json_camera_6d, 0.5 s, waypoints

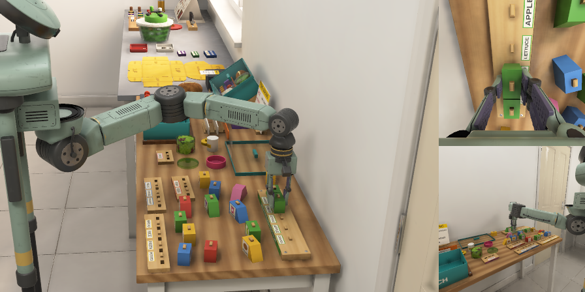R 175 158 1833, -3 92 40, -99 3 -13, 31. Base. Camera 926, 3 -92 -40
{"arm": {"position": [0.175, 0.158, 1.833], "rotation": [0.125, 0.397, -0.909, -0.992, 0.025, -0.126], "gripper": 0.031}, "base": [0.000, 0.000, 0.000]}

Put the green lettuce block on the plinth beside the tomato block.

{"arm": {"position": [0.175, 0.160, 1.834], "rotation": [0.125, 0.397, -0.909, -0.992, 0.026, -0.126], "gripper": 0.043}, "base": [0.000, 0.000, 0.000]}
